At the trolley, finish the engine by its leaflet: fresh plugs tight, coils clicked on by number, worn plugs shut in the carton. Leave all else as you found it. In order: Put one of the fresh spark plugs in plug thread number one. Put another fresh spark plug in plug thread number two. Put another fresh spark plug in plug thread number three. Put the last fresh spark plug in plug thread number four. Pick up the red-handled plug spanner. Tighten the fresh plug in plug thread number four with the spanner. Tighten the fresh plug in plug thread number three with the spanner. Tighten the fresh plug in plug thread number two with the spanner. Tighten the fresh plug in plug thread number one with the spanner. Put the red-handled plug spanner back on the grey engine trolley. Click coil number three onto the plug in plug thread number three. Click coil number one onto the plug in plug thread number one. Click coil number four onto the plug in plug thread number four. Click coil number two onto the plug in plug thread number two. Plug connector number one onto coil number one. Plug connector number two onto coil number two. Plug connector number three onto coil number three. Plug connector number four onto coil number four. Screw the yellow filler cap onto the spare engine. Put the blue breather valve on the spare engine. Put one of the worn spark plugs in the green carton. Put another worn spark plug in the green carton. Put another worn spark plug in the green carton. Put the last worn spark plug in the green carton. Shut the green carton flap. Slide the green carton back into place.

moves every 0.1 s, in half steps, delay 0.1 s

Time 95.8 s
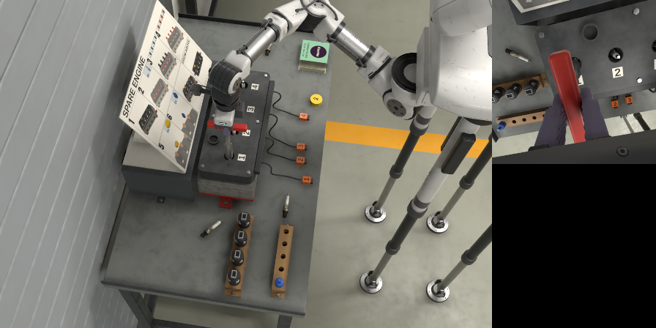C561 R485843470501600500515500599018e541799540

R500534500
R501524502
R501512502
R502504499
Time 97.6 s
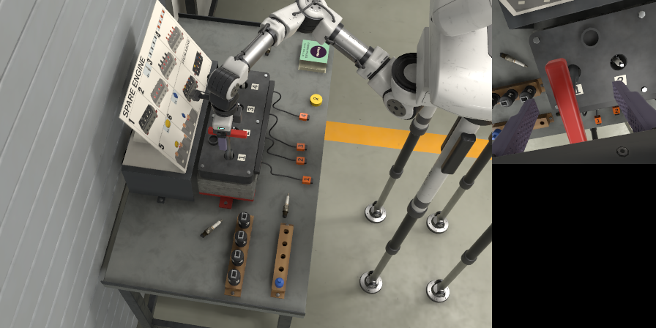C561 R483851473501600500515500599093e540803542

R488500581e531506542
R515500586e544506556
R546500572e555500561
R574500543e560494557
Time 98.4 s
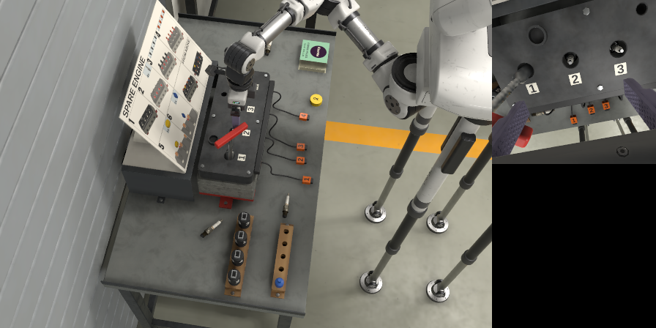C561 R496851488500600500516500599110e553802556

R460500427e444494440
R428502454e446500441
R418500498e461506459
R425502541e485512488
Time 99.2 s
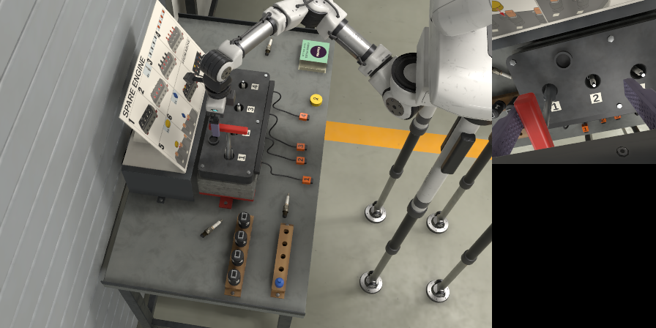C561 R480851488501600499516500599110e545803549

R582500502e547492540
R575500459e519490512
R544502428e486486480
R505502415
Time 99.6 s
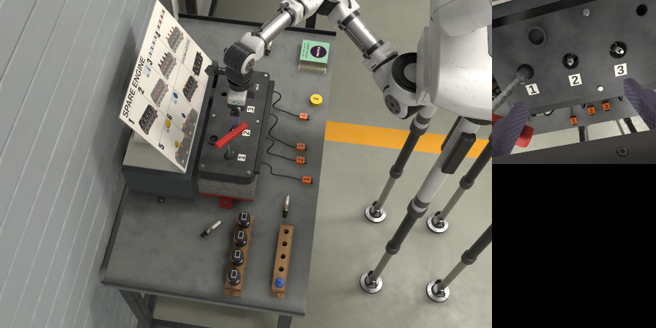C561 R495851491500600499516501599110e555802558

R462500427
R429500454
R418500496e461508459
R425502539e484508487
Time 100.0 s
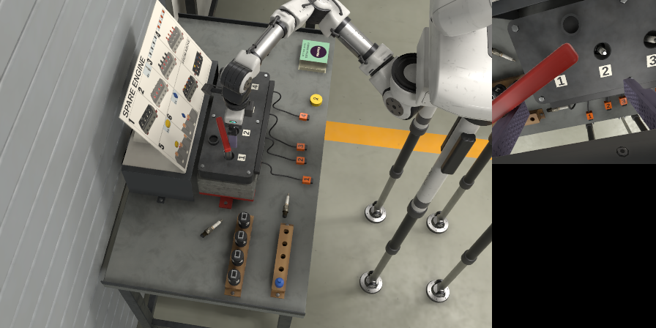C561 R489851476501600500516500599110e545802547

R454500571e511508519
R496500587e537508548
R537500576e554500559
R571500548
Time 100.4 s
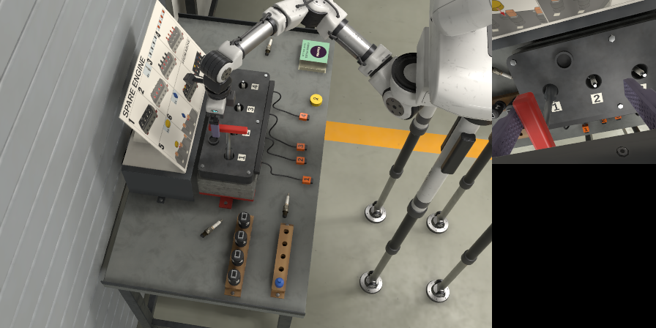C561 R480852488501600499516501599110e545803549

R582500503
R575500461
R546502429e487486481
R507502414e459484453
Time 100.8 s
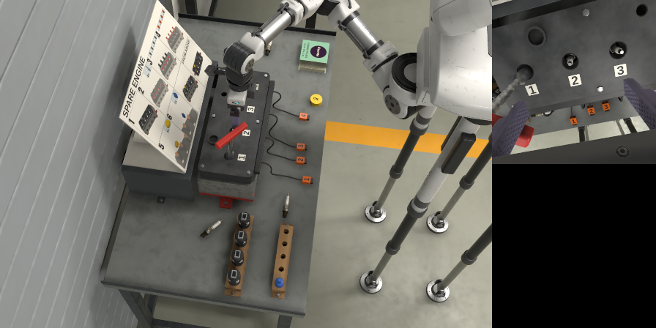C561 R494852491500600499516501599110e555802558

R464500426e444492440
R431500451e444504440
R417500495e459510460
R424502537e482514485
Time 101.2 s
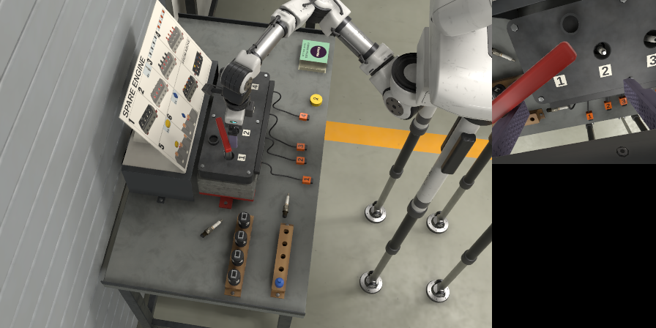C561 R489852476501600500516500599110e545801547

R453500569e509512518
R493500586e534510545
R535500577e554500559
R570500551e563494560
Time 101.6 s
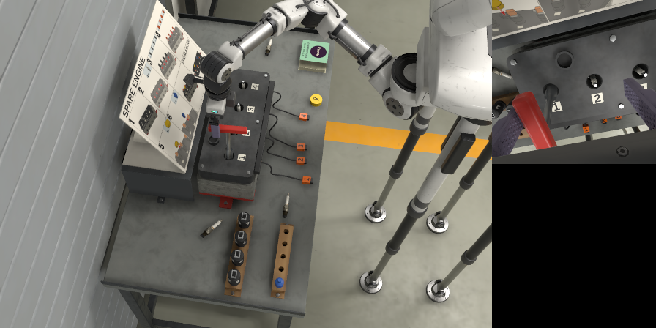C561 R480852488501600499516501599110e545803549

R582500508e550490541
R576500463e523488515
R547502431e487488483
R508500414e458490456
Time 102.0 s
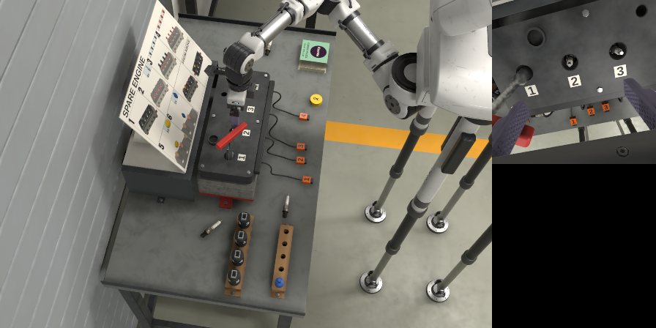C561 R494852491500600499516501599110e555801558

R465500423e444496442
R432500449e444504440
R418500492e459510458
R423500535e479514484
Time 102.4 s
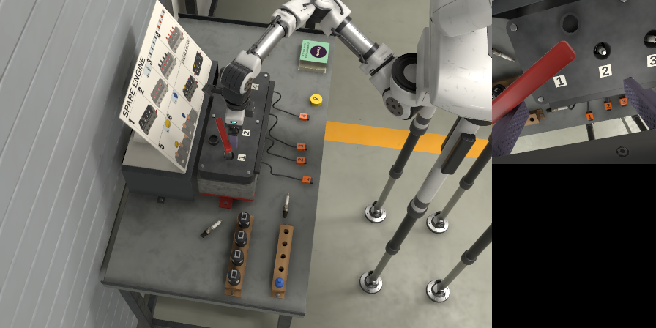C561 R490852477500600500516500599110e545800547

R451502569e506512517
R492502586e533506543
R533500577
R568498551
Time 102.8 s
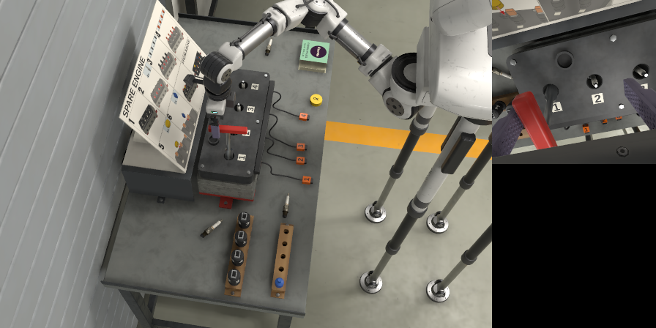C561 R480853488501600499516500599110e545803549

R582500508
R577502465e527482516
R550502432
R511500415
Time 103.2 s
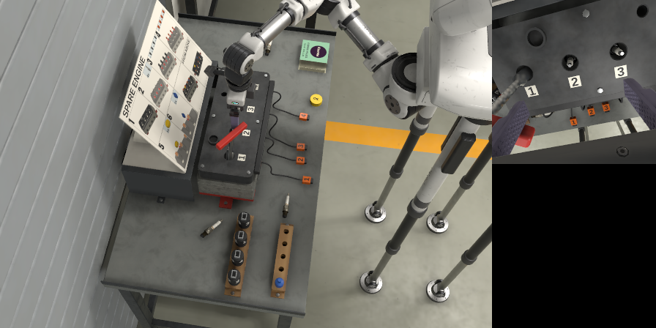C561 R494853491500600499516501599110e555801558

R467500423
R432500449
R422500484e457508454
R431500515e478506476
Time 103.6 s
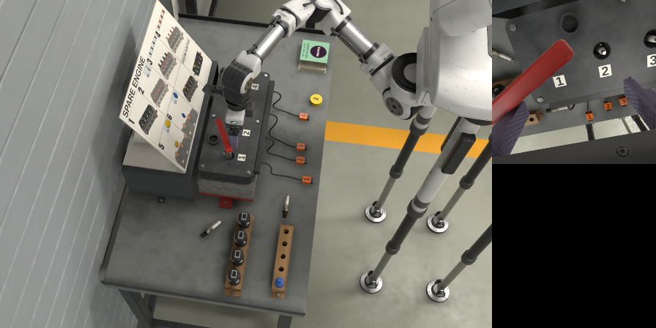C561 R490852477501600500516500599110e545801548

R451500533
R469500537
R485502529
hold
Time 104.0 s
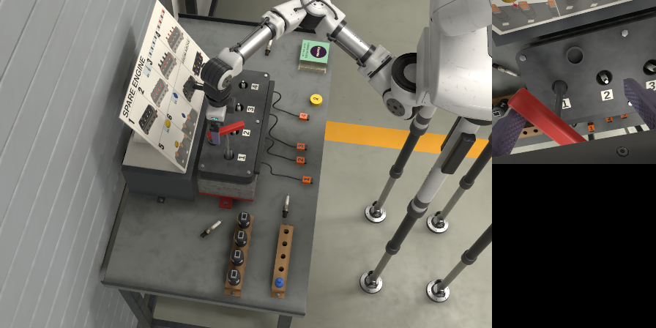C561 R479853481501600500516500599110e542802545

hold
hold
R514500475500500500460
R528500449500500500460
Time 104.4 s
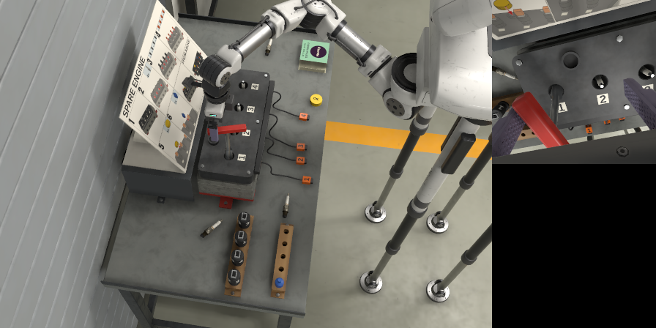C561 R478853483500600499516500599110e543803546

R536500435500500500460e490486480
R533500441
R523500464500500500460
R508500486500500500460
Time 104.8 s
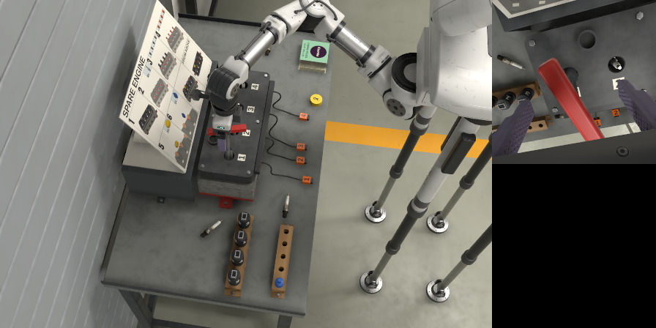C561 R484853472500600500516500599090e541800542

R500500500500500500460
R500500500500500500460
R500500500500500500460
R500500500500500500468
